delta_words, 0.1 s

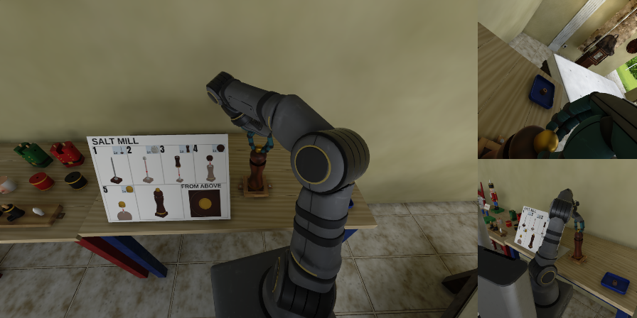R 64 427 436, 0 100 0, 96 0 -28, 21, tips 11 22 104, 21 56 105, 6 54 105. Base. Camera 1445, 0 74 67, 100 0 0

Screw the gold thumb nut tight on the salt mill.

R away 1 ccw 5 open 4t500498500i500502500m500501500 B500500500
